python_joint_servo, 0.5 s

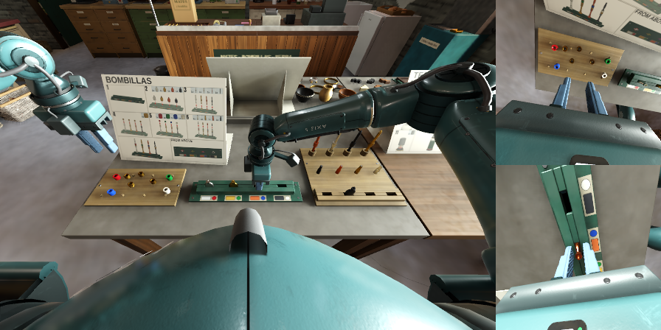R joints 95 18 -112 102 -90 69 -7, 406 -34 44, 0 0 -100, -100 0 0, 19. L joints 107 73 -101 105 -84 94 -148, 421 377 190, 0 1 -100, 0 -100 -1, 30. Torso joints 368. Base. Head 0 50. Camera 106 0 492, 64 0 -77, 0 -100 0
right.servo_j([1.654, 0.318, -1.958, 1.775, -1.565, 1.205, -0.127])
right.gripper.move(0.019)
left.servo_j([1.872, 1.269, -1.756, 1.836, -1.463, 1.649, -2.578])
left.gripper.move(0.030)
torso.move(0.368)
base.move(0.000, 0.000, 0.000)
head.move(0.001, 0.871)

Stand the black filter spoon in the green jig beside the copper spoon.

right.servo_j([1.698, 0.342, -1.927, 1.803, -1.523, 1.243, -0.136])
right.gripper.move(0.024)
